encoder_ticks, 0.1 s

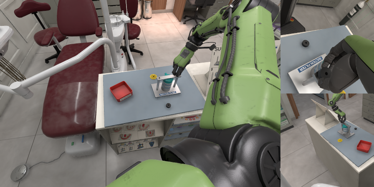R joints -64 126 59 75 33, 436 -492 154, 7 -5 -100, -17 98 -6, 19, tips 16 29 124, 23 63 125, 6 63 124, -10 43 55. Torso joints 710. Base. Camera 112 -38 656, 50 -30 -81, -52 -86 0
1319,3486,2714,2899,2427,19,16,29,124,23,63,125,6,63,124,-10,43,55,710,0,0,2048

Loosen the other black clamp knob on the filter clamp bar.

1320,3487,2716,2894,2434,5,16,33,123,23,62,124,6,62,124,-10,43,56,710,0,0,2048
